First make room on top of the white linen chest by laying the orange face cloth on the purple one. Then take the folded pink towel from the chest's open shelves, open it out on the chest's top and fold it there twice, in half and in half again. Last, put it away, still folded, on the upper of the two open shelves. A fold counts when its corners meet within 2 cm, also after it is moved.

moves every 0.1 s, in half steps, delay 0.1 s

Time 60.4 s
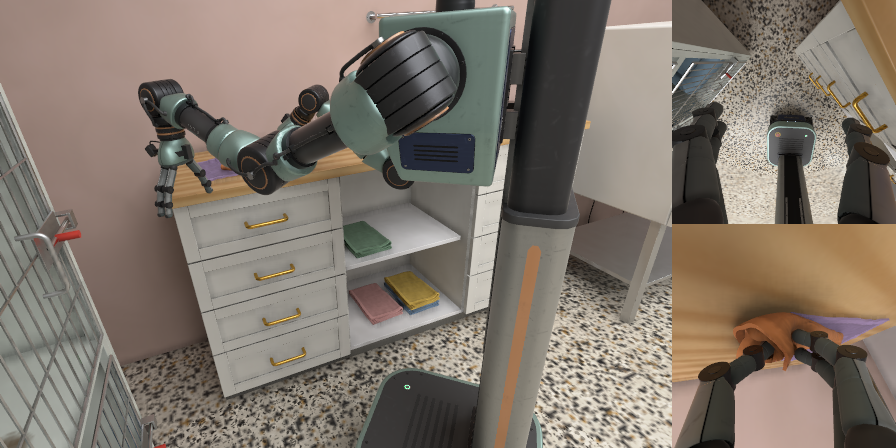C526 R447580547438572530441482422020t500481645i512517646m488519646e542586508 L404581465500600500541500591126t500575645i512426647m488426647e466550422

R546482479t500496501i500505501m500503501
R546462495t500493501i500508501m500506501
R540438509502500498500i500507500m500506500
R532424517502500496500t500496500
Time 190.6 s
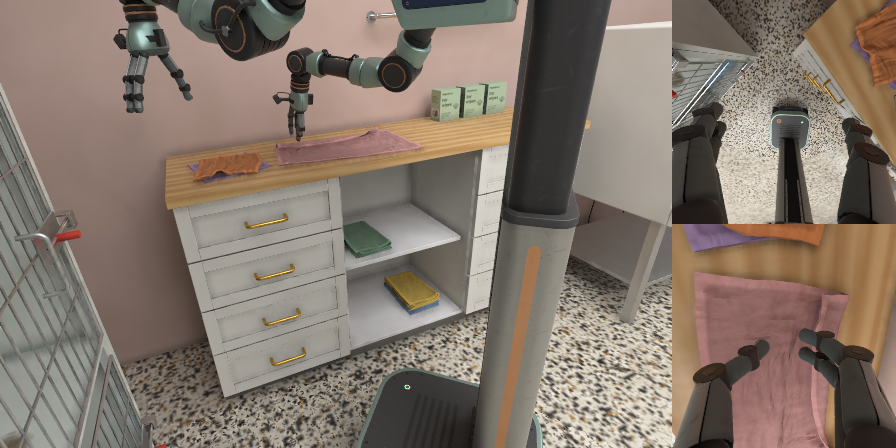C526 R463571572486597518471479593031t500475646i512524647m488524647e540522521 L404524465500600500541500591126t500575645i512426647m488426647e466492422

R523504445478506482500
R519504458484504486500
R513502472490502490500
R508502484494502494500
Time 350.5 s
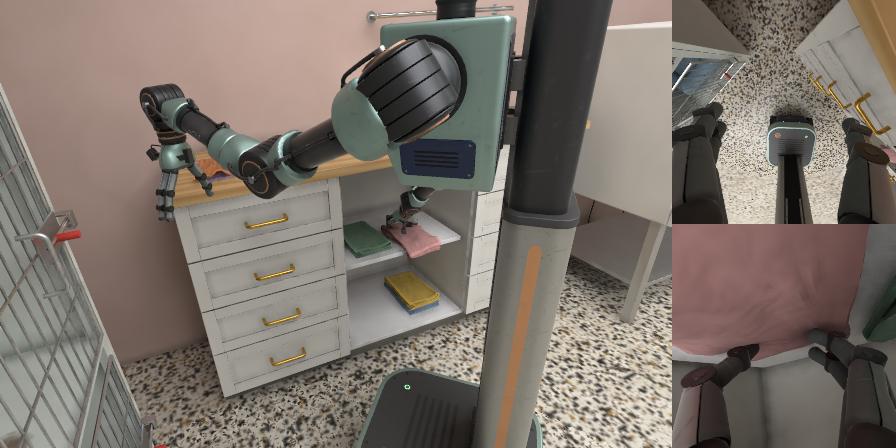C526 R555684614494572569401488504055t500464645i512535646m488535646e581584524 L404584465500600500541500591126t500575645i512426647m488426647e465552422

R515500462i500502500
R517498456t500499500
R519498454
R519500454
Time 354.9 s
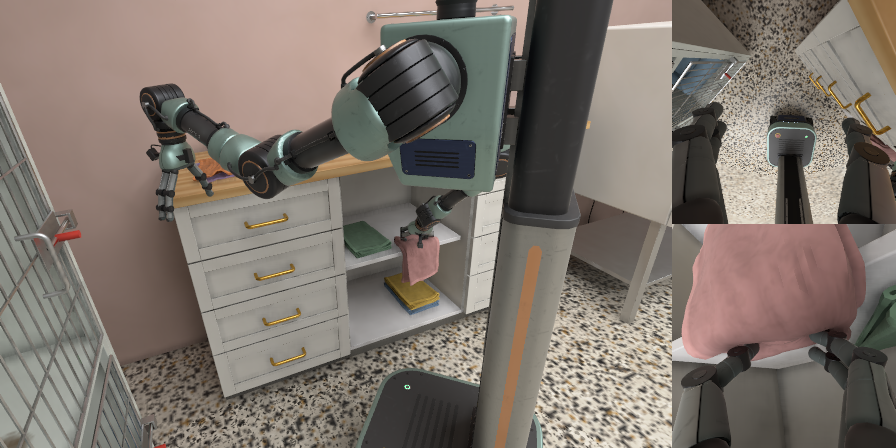C526 R565684587494572569401488504055t500463646i512535647m488535646e606582509 L404584465500600500541500591126t500575645i512426647m488426647e465552422

hold
hold
hold
hold
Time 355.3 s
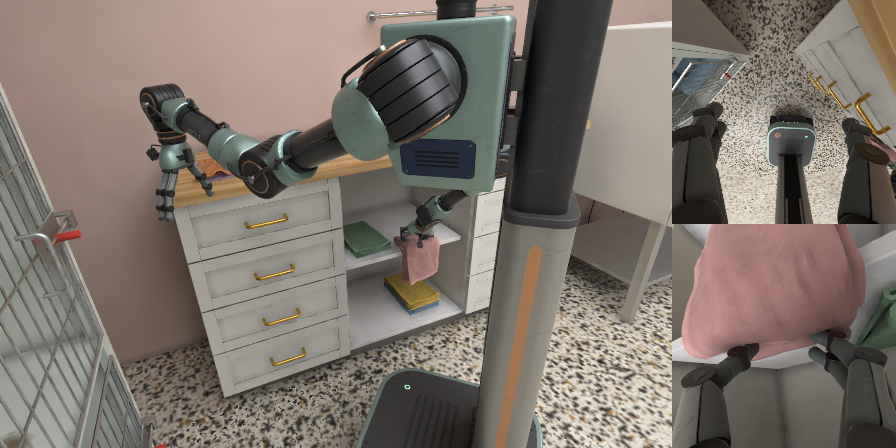C526 R565684587494572569401488504055t500463646i512535647m488536646e606582509 L404584465500600500541500591126t500575645i512426647m488426647e465552422

hold
hold
hold
hold
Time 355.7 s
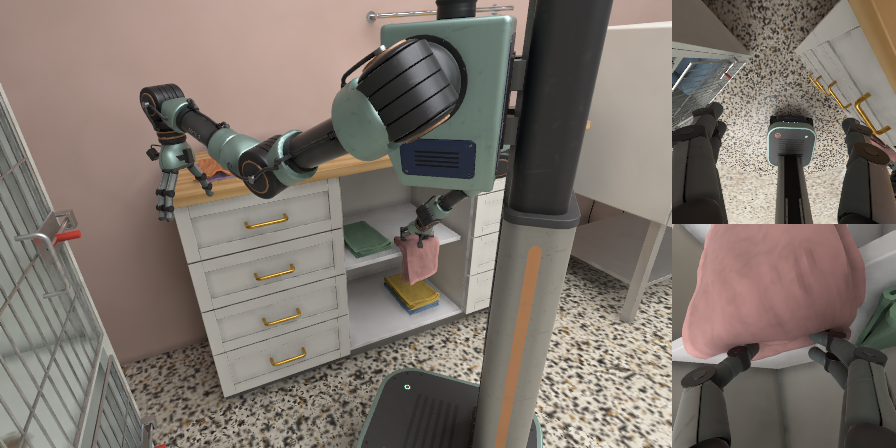C526 R565684587494572569401488504055t500463646i512535647m488535646e606582509 L404584465500600500541500591126t500575645i512426647m488426647e465552422

hold
hold
hold
hold
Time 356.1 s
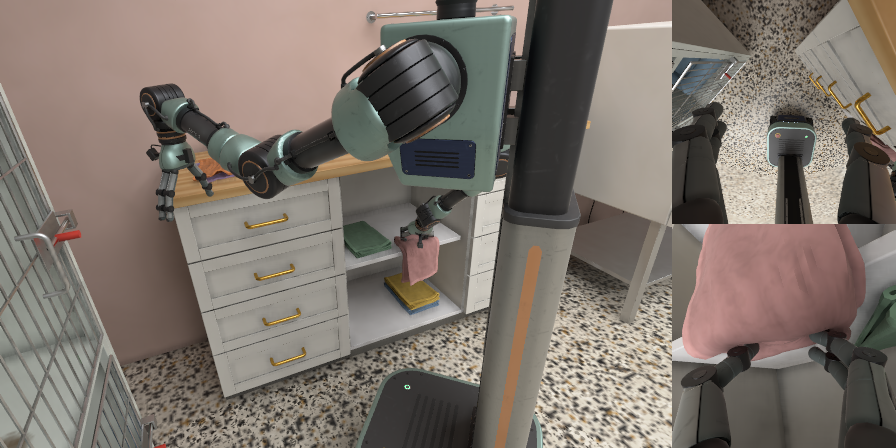C526 R565684587494572569401488504055t500463646i512535647m488536646e606582509 L404584465500600500541500591126t500575645i512426647m488426647e465552422

R496500492
R492500488
R488500484i500501500
R486500482
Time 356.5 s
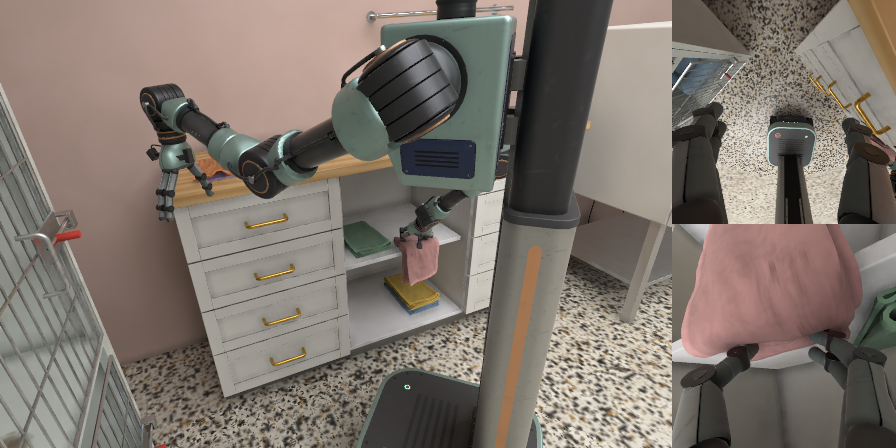C526 R564684586494572569401488504055t500463646i512535647m488535646e605582508 L404584465500600500541500591126t500575645i512426647m488426647e465552422

R486500482
R486500486
R492500490i500502500
hold
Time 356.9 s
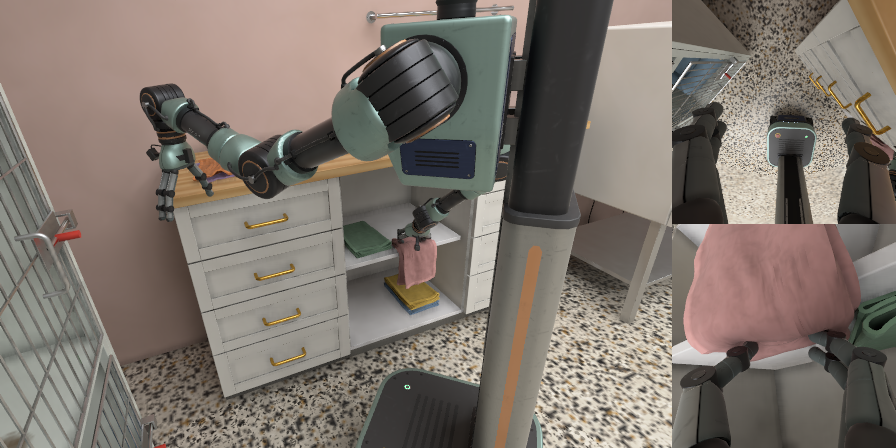C526 R561684583494572569401488504056t500462646i512535646m488536646e605583507 L404584465500600500541500591126t500575645i512426647m488426647e465552422

Rt500501500
hold
Ri500502500
Ri500503500
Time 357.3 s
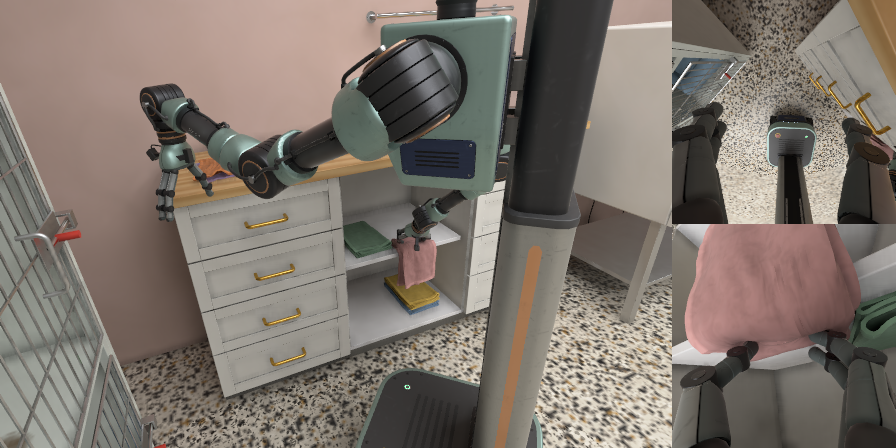C526 R561684583494572569401488504055t500463646i512535646m488535646e605583507 L404584465500600500541500591126t500575645i512426647m488426647e465552422

hold
Rt500501500
R504498498i500502501
R514498502t500502500
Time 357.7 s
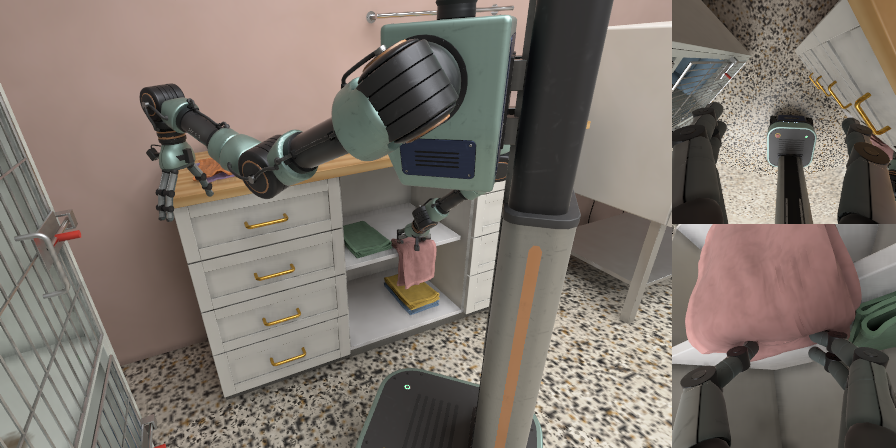C526 R562684583494572569401488504055t500463646i512536646m488535646e605583507 L404584465500600500541500591126t500575645i512426647m488426647e465552422

R524500509
R534500513
R540500513t500499500
R542500515t500498500i500498500 L502498498
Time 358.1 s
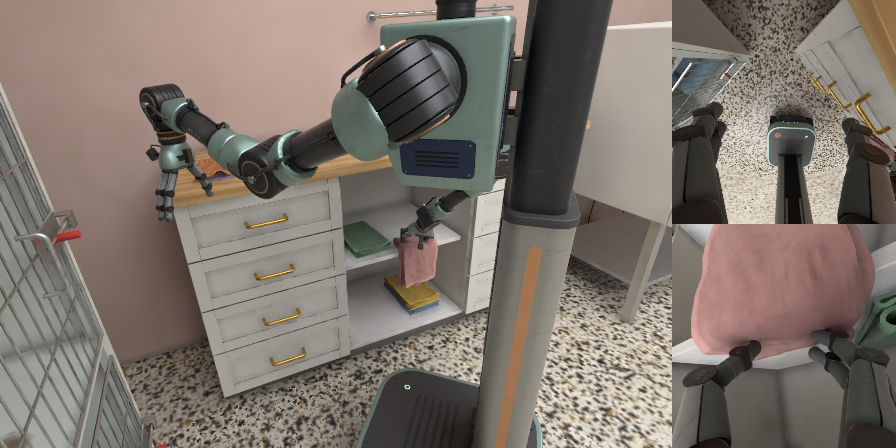C526 R567684585494572569401488504054t500466645i512538647m488535646e607581509 L404584465500600500541500591126t500575645i512426647m488426647e465552422

R540498515t500497500
R542498515i500497500
R540500513t500496500
R542500513i500496499
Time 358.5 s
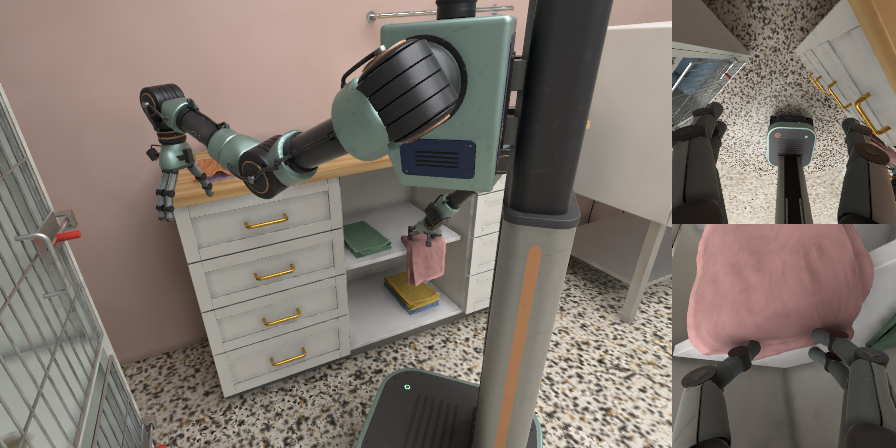C526 R576684589494572569401488504055t500464645i512537647m488536646e609579511 L404584465500600500541500591126t500575645i512426647m488426647e465552422

R540498513
R532498513
R524500509t500498501
R514500502t500498501
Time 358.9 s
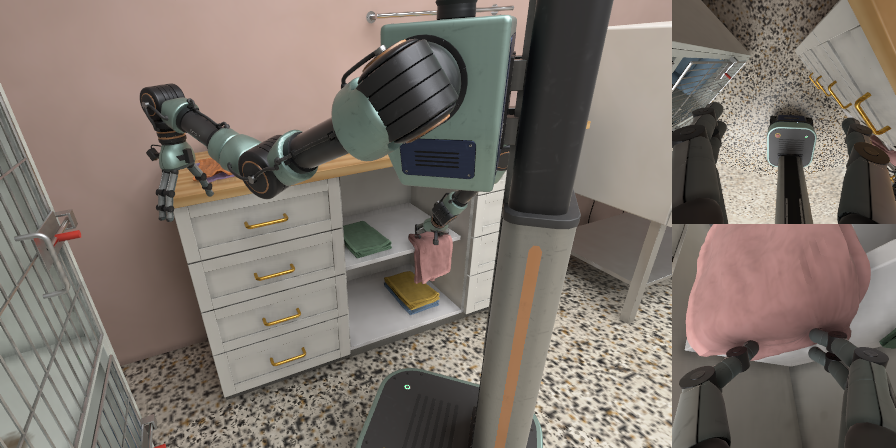C526 R581684591494572569401488504055t500463645i512535646m488535646e611577512 L404584465500600500541500591126t500575645i512426647m488426647e465552422

R508498500
hold
hold
Ri500498500
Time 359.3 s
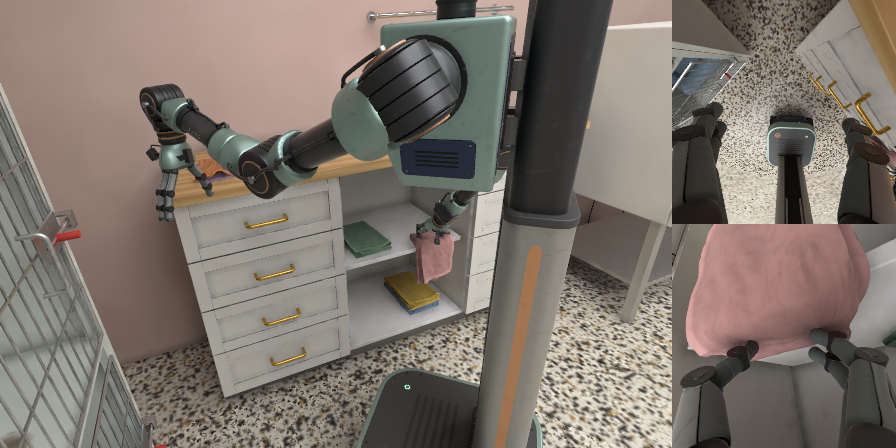C526 R582684592494572569401488504055t500463646i512535646m488535646e611577513 L404584465500600500541500591126t500575645i512426647m488426647e465552422

Ri500498501
hold
hold
R494500508t500499500i500499500
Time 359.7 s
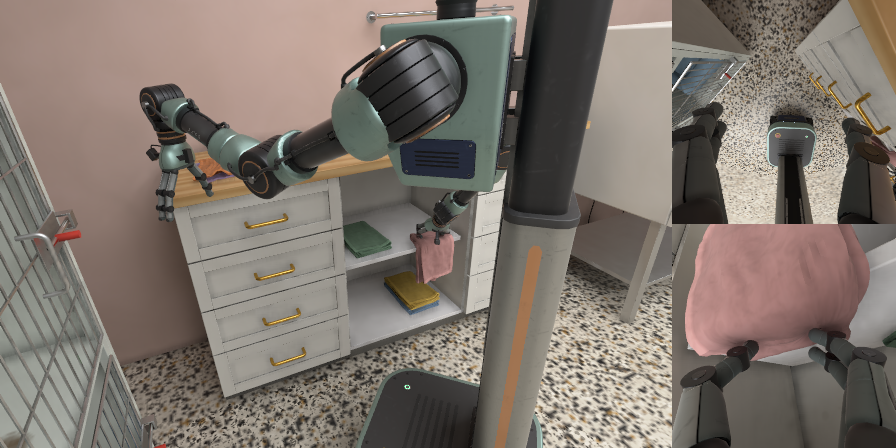C526 R582684592494572569401488504055t500463646i512535647m488535646e611577513 L404584465500600500541500591126t500575645i512426647m488426647e465552422

R486500518i500499500
R475498525498500500500
R471498531i500501500
R469498533498500498500t500501500
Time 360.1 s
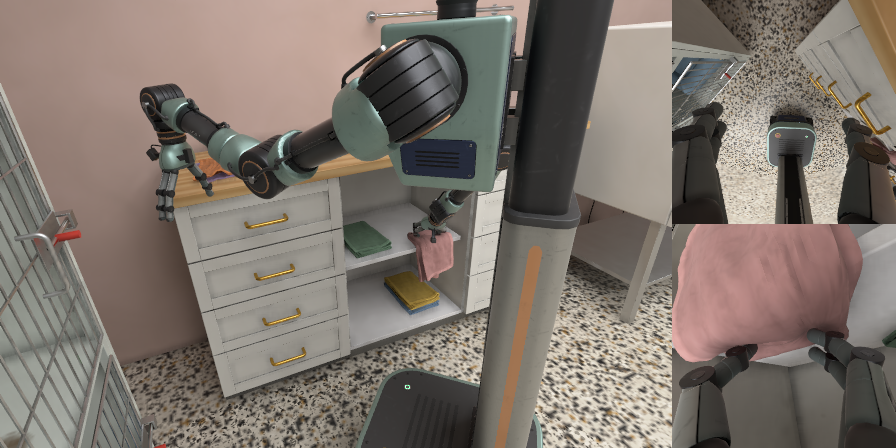C526 R577684596494573568401488504056t500461646i512533646m488535646e607579515 L404584465500600500541500591126t500575645i512426647m488426647e465552422

R467498533498500498500i500503500
R467498535498500500500t500502500
R469498535498500500500i500504501
R469498533496500500500t500502500
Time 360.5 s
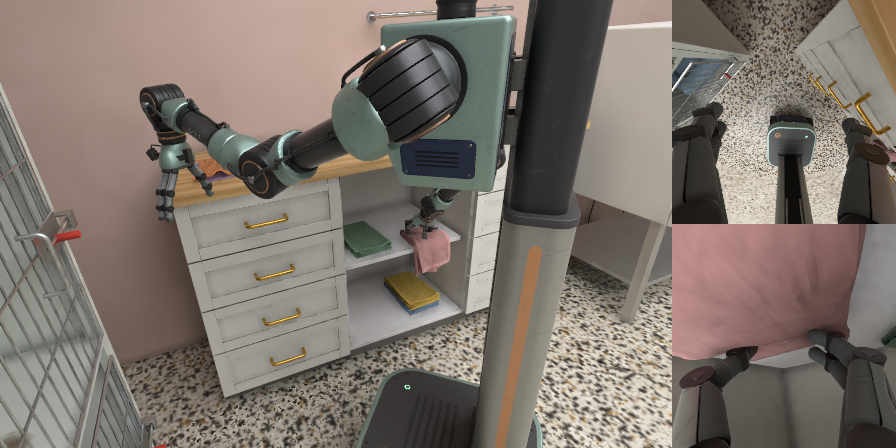C526 R571684604495574567401489504055t500462645i512534646m488535646e599581519 L404584465500600500541500591126t500575645i512426647m488426647e465552422

R467498533t500502500
R467498533498500498500i500503500
R467498531i500503500
R467498531498502500500
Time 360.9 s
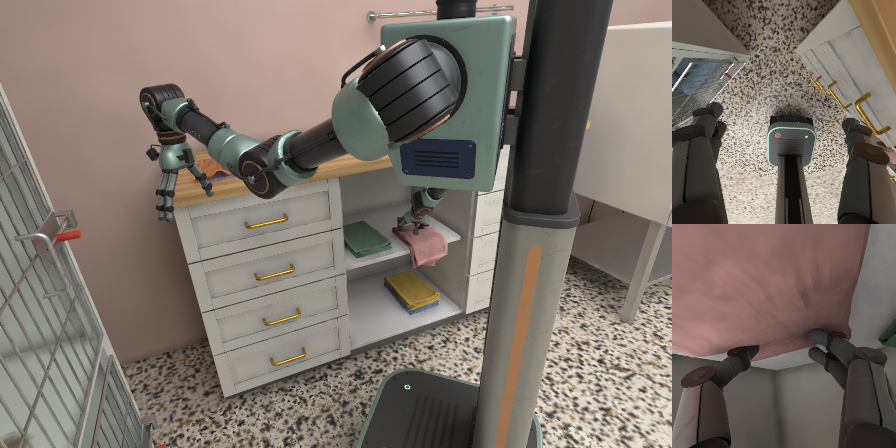C526 R564684611495575566401490504055t500464645i512535646m488535646e590582523 L404584465500600500541500591126t500575645i512426647m488426647e465552422

R469498529496502500500
R473498527i500502501
R480498522
R490498512
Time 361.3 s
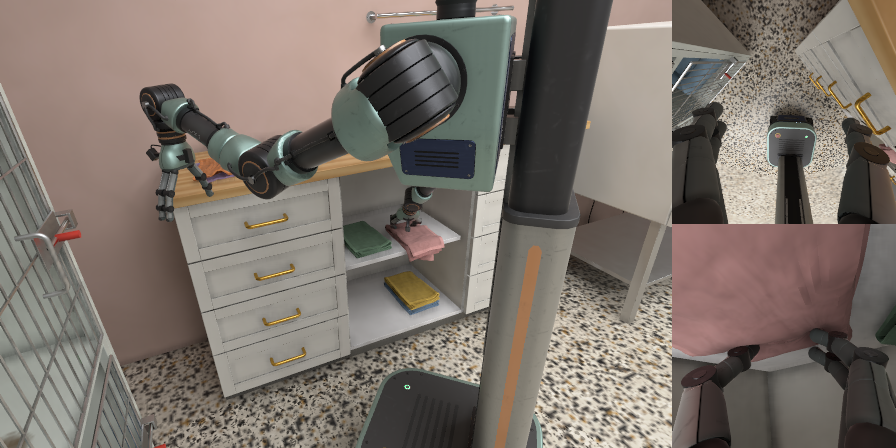C526 R558684617496576564401490505055t500464645i512536647m488535646e580582527 L404584465500600500541500591126t500575645i512426647m488426647e465552422

hold
hold
R500498498
hold
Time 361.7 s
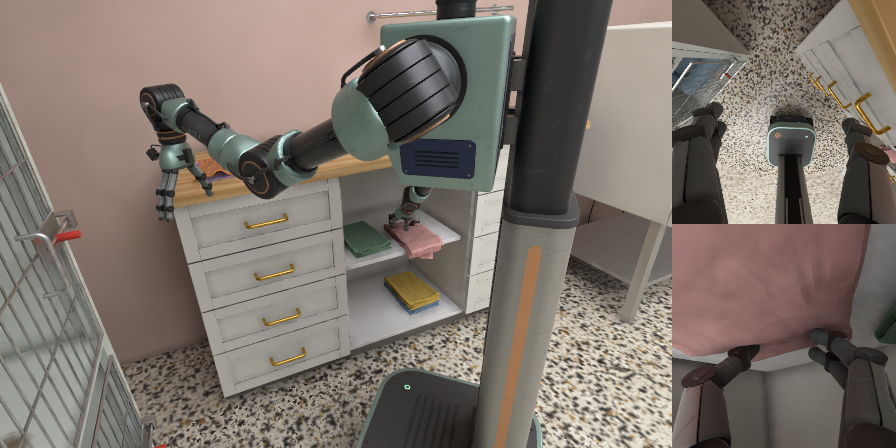C526 R558684617496576564401490505055t500464645i512536647m488536646e579582527 L404584465500600500541500591126t500575645i512426647m488426647e466552422

Ri500501500
hold
Rt500499500
R500494498
R502482498502500500500
R502470496506500502500
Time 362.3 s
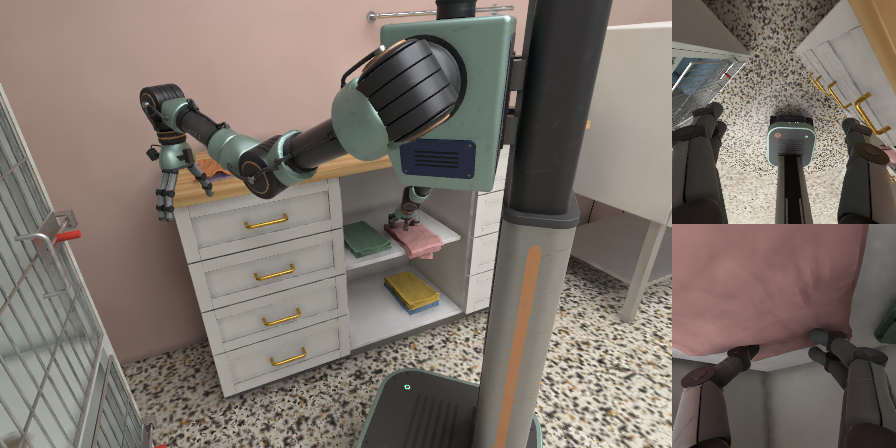C526 R558683617496576564401490505055t500463645i512536647m488536646e582582527 L404584465500600500541500591126t500575645i512426647m488426647e465552422

R504460492508498502500
R506454484510500504500i500499500
R513454474508502506500
R521460456506506510500
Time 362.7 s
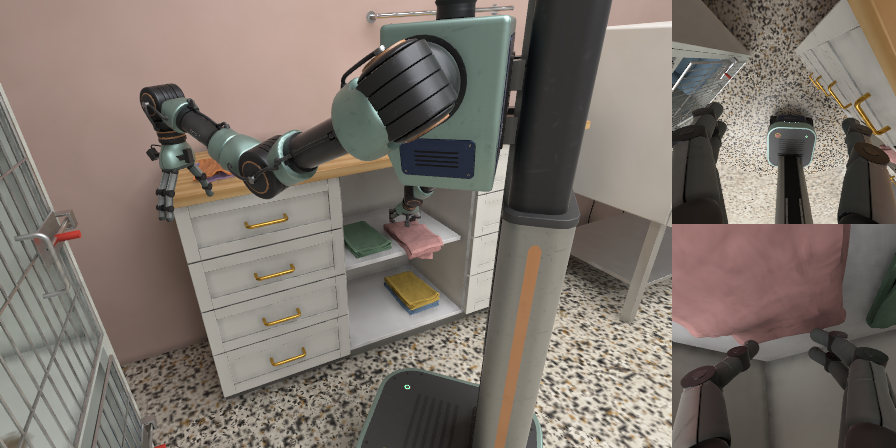C526 R559675615494573569401488505056t500463645i512536647m488536646e596579525 L404584465500600500541500591126t500575645i512426647m488426647e465552422

R535466435506512514500
R546474419504518520500
R550480413503520524500
R552488413503522526500
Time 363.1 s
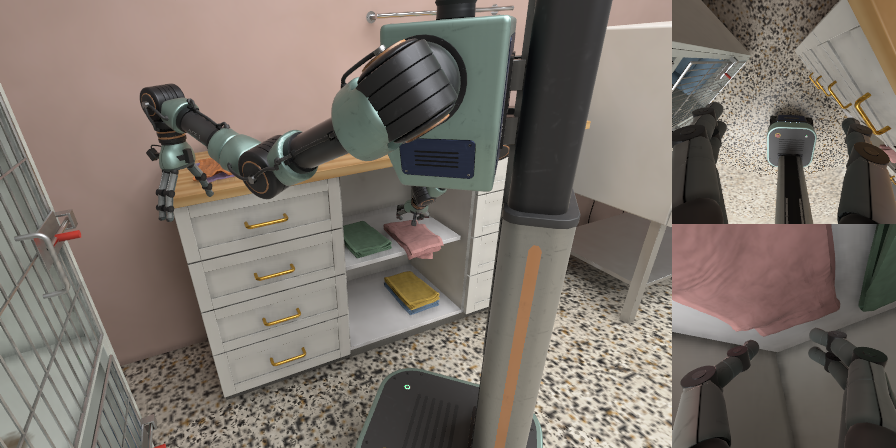C526 R568668598493569572405474516055t500463645i512536647m488536646e614570520 L404584465500600500541500591126t500575645i512426647m488426647e465552422

R554498413503524528500
R554504415503524530500
R554508421505524530500
R552512427505524530500
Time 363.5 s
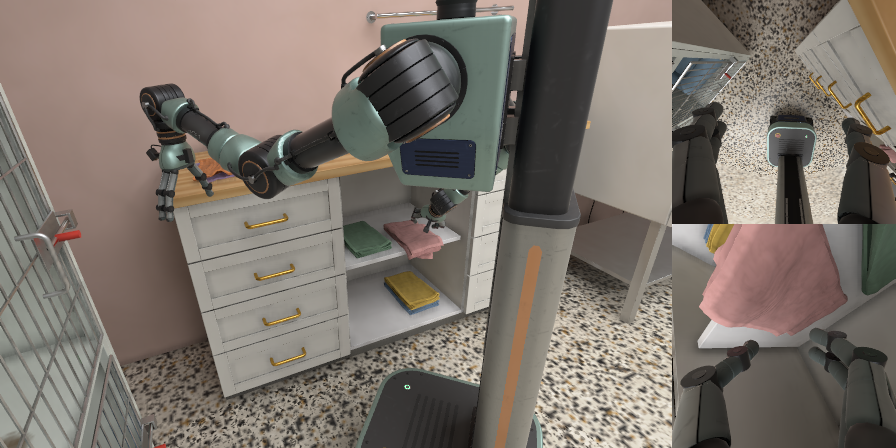C526 R578669583491566574415457529055t500463645i512536647m488536646e624567510 L404584465500600500541500591126t500575645i512426647m488426647e465552422

R548516431505522532500
R541518437505522532500
R533520441505522532500
R525524447505520532500
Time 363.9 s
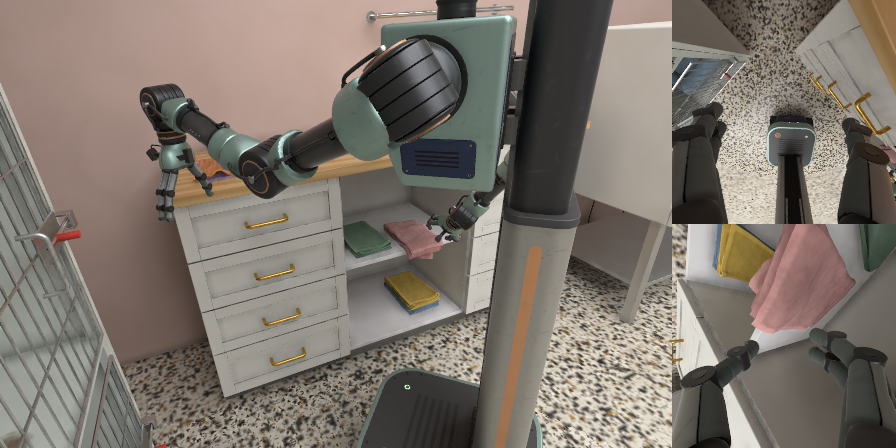C526 R588672569489561578433437540055t500463645i512536647m488536646e627569497 L404584465500600500541500591126t500575645i512426647m488426647e465552422

R521534454507520532500
R517540460507520532500
R513544466507518530500
R509540474505512526500
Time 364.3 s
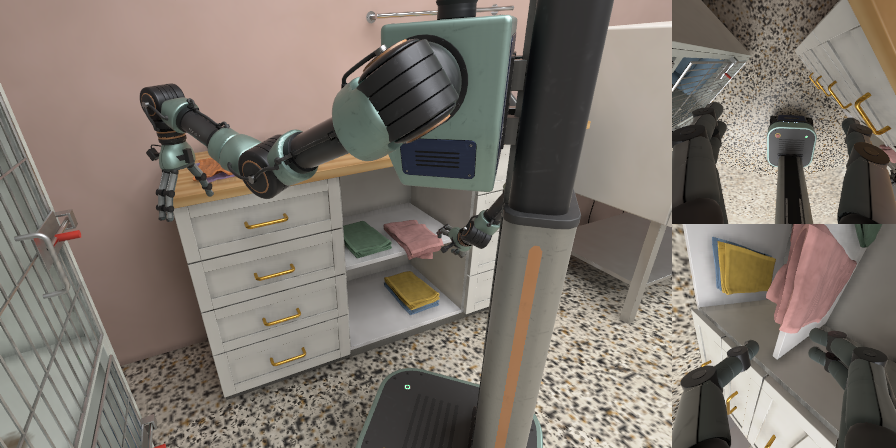C526 R593681559487554584458421544055t500463645i512536647m488536646e621577487 L404584465500600500541500591126t500575645i512426647m488426647e465552422

R504530480504508520500
R502516488502506510500
R502506496500504504500
hold
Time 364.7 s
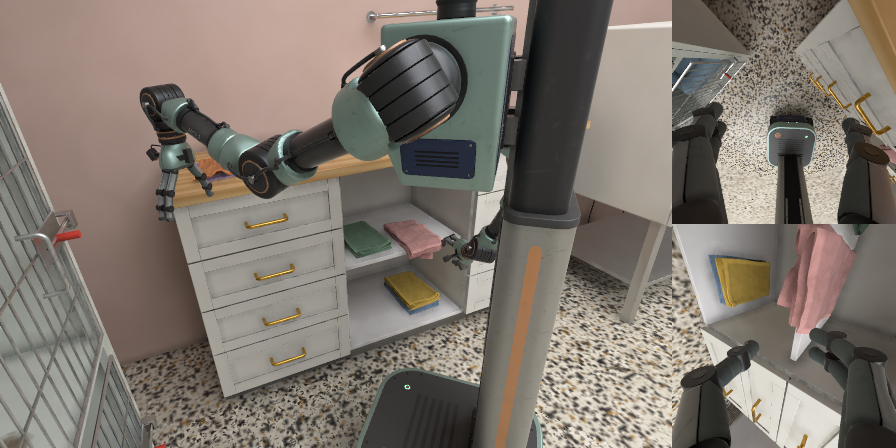C526 R593686556486551585468417545055t500463645i512536647m488536646e616581485 L404584465500600500541500591126t500575645i512426647m488426647e465552422

hold
R500498498
R500500498 L500500498
R500510498e500512500 L500510498e500512500
R500526500e502528500 L502526498e500528500
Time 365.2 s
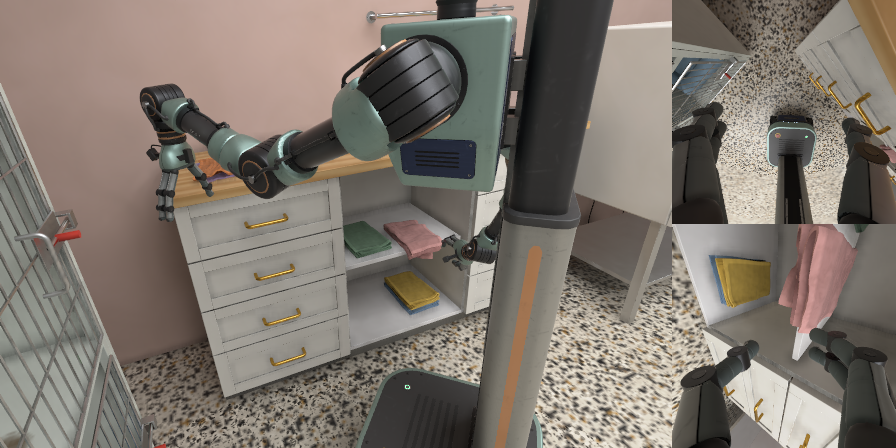C526 R593687556486551585468417545055t500463645i512536647m488536646e615582485 L404584465500600500541500591126t500575645i512426647m488426647e465553422

R500540500e500542500 L502540498e500542500
R500550500e492550502 L500548498e500546498
R500550498e490550502 L500550498e502546498
R500544498e494546500 L502546496e502544498
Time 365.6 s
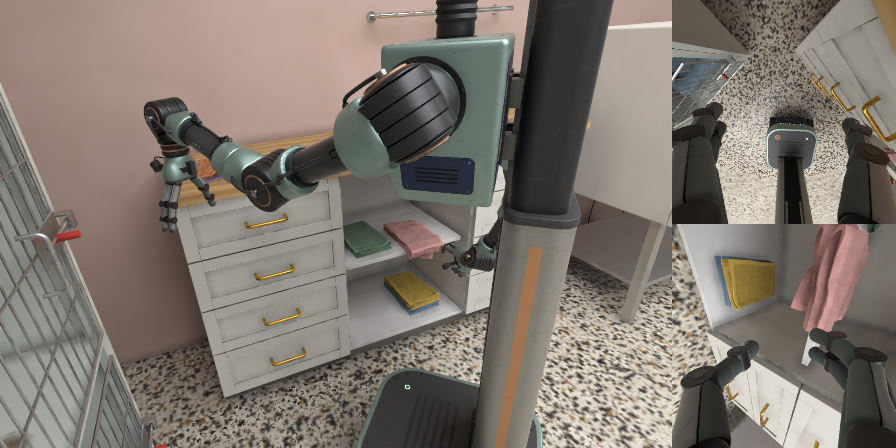C526 R593696556486551585468417545055t500463645i512536647m488536646e614592486 L404594465500600500541500591126t500575645i512426647m488426647e466562422

R502540498e500542500 L502540496e500542500
R502538498e500540500 L502538498e500540500
R502538498e502540500 L502538498e500540500
R500538498e502540500 L500538498e498540500
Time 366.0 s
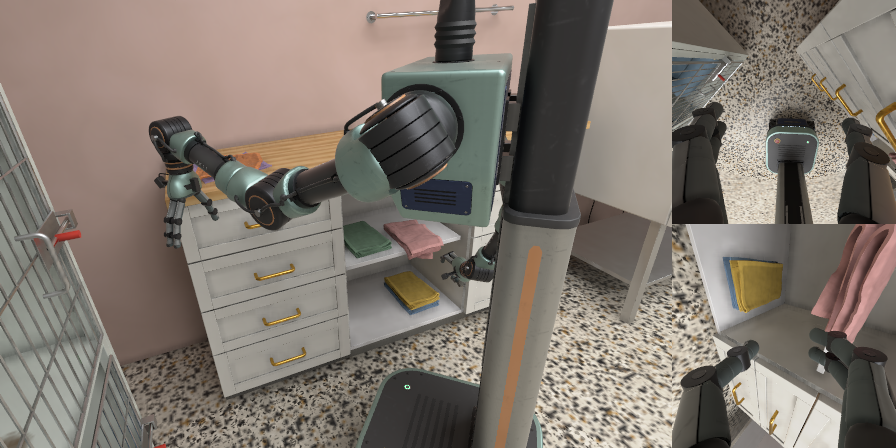C526 R593707556486551585468417545055t500463645i512536647m488536646e614601486 L404605465500600500541500591126t500575645i512426647m488426647e466572422

R500530500e510534500 L500528498e498536500
R500518500e514522498 L500518498e498526502
hold
hold
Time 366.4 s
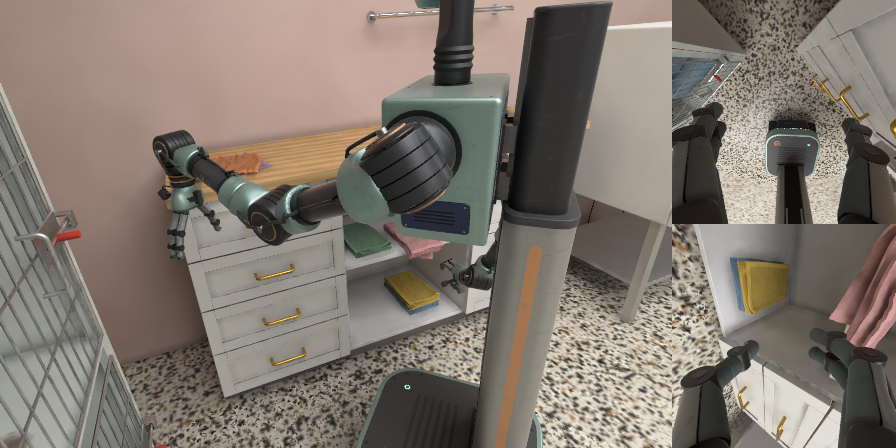C526 R593711556486551585468417545055t500463645i512536647m488536646e616606485 L404609465500600500541500591126t500575645i512426647m488426647e465577422

L502498498
hold
hold
R502488506502498504500t500494500i500506500m500506500
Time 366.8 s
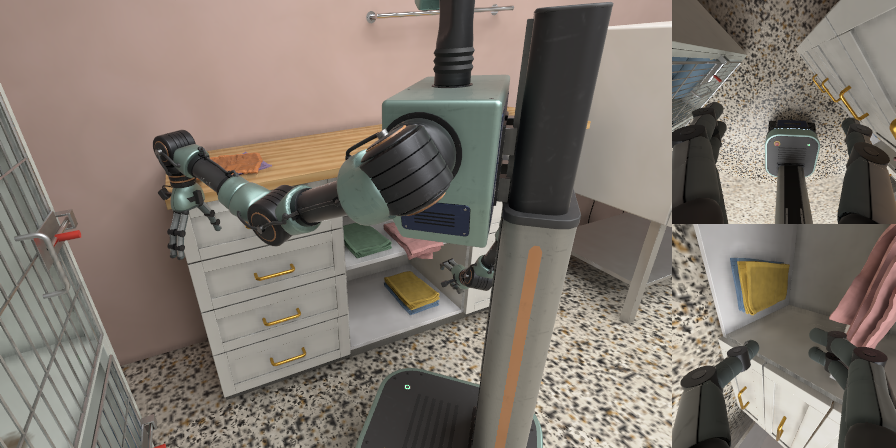C526 R593711556486551585468417545055t500463645i512536647m488536646e616606485 L404609465500600500541500591126t500575645i512426647m488426647e465577422

R502476516504498508500
R501460532506496512500t500495500
R497448544506494516500
R495446552506494518500
